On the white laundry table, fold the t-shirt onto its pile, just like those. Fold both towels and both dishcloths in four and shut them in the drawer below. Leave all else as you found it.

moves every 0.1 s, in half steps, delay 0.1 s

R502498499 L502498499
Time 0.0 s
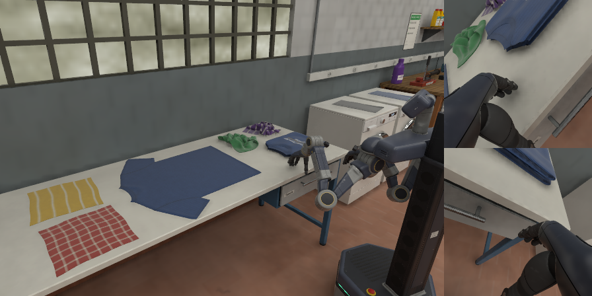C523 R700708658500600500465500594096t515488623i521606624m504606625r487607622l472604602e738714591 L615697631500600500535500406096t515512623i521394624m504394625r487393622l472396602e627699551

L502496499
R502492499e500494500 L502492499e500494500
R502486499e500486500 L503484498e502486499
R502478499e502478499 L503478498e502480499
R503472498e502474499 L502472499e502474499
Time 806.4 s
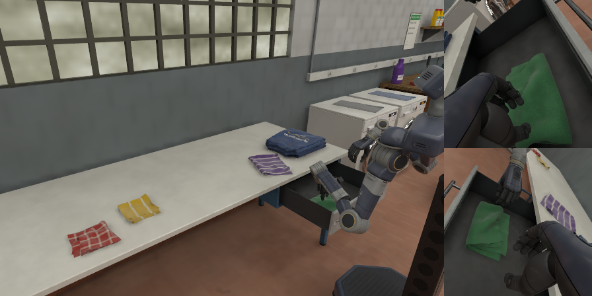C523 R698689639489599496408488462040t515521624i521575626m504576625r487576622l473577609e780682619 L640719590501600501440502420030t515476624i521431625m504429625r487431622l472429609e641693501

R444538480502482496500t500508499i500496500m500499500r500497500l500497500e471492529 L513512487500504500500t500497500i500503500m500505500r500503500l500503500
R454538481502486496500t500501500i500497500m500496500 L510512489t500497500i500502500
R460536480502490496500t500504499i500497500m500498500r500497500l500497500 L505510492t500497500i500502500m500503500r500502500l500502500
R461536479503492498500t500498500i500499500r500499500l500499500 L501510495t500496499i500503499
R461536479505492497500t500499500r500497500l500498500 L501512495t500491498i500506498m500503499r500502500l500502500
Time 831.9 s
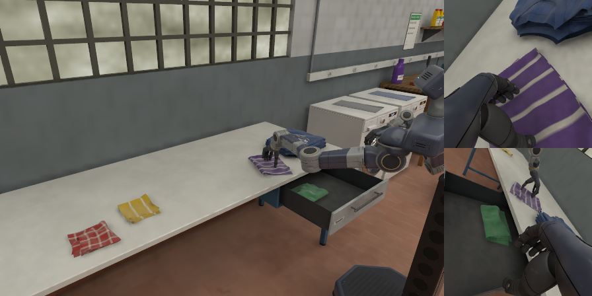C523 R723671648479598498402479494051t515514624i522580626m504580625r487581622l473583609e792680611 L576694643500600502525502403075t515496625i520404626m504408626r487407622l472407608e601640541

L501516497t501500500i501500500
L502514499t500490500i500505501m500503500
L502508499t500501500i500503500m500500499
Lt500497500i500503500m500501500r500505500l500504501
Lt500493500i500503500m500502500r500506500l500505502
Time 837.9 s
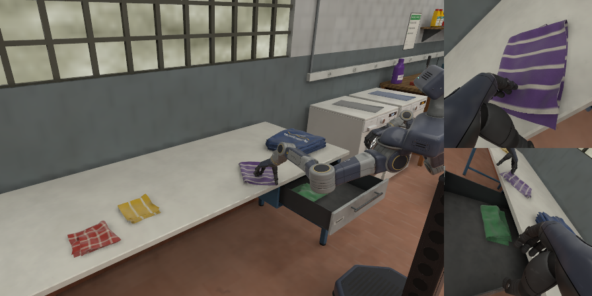C523 R723671648479598498402479494051t515514624i522580626m504580625r487581622l473583609e792680611 L563692593500600501562501421096t515512623i521394624m504394625r487393622l472396602e598638495

L486500551500532500500t500497501m500503500r500502500l500501501
L486502551500532500500t500496501i500504501m500502500r500505500l500503502
L485500549500532500500t500485503i499510502m500506500
L486500546501530502500t500496500i500505500r500504500l500502501
L487500548501530502500t500499499i500503499m500505500r500504500l500503502e497502565
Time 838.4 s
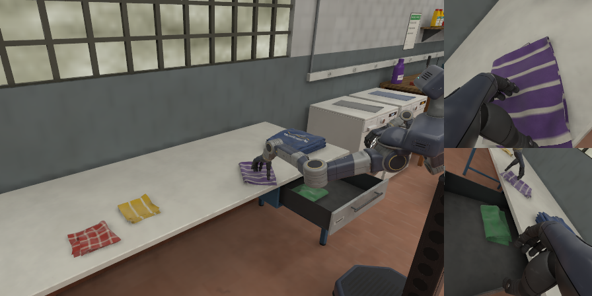C523 R723671648479598498402479494051t515514624i522580626m504580625r487581622l473583609e792680611 L559692607501600500535500406084t515500626i521404627m504400625r487401622l472401605e596640508

L485500549501532502500t500503498i500500499m500505500r500504500
L485498549501532502500t500499499i500503499m500505500r500504500l500503501
L488502545501530502500t500498500i500501500m500501500r500503500l500503501
L493504527501518502500t500489501i500506501m500503500
L500508507t500498500i500501500m500502500
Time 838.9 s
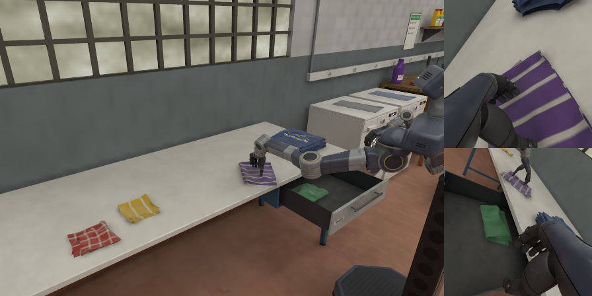C523 R723671648479598498402479494051t515514624i522580626m504580625r487581622l473583609e792681611 L555693620501600501508501400079t515500624i521406625m504406625r487406622l473408608e597641528

L501510497t500495500i500504500
L500512496t500503499i500499499
L501512497500500500500i500499500
L502512499t500503500
L502510499
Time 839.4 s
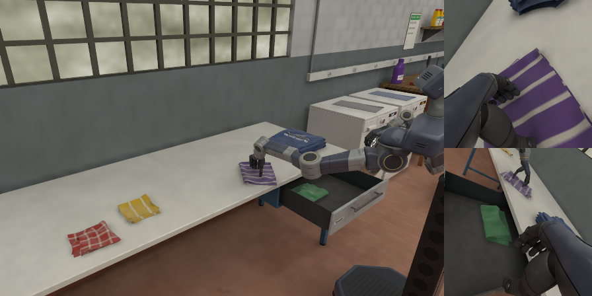C523 R723671648479598498402479494051t515514624i522580626m504580625r487581622l473583609e792681611 L555696620500600500507500400074t515497624i521408625m504408625r487407622l473410609e598642531

L502510499
hold
hold
R499500498
L501504497
hold
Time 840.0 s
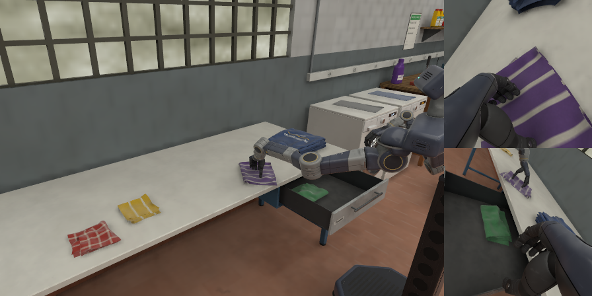C523 R723671648479598498402479494051t515514624i522580626m504580625r487581622l473583609e792681611 L555698621500600500507500400075t515498625i521408625m504408625r487407622l473410609e598643531

L497504495500494500500
L492504495500486500500t501500500
L490504495503484501500
L489504493503484501500
L489504493500482500500e498492492
